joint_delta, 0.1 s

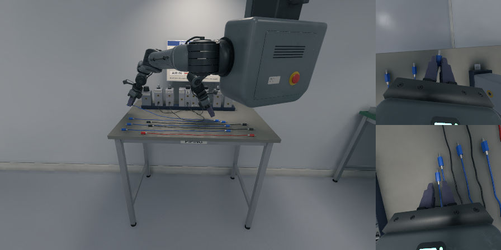R joints 98 -16 -136 71 -77 33 106, 425 -53 53, -24 -45 -86, -88 47 0, 21. L joints 85 20 -115 28 -60 -7 -24, 728 441 87, 31 40 -86, 79 -61 0, 13. Torso joints 617. Base. Camera -524 539 504, 82 -36 -44, -39 -92 2

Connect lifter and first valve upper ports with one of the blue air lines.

R488542510541514465533501 L500500500500500500500487 B500500500
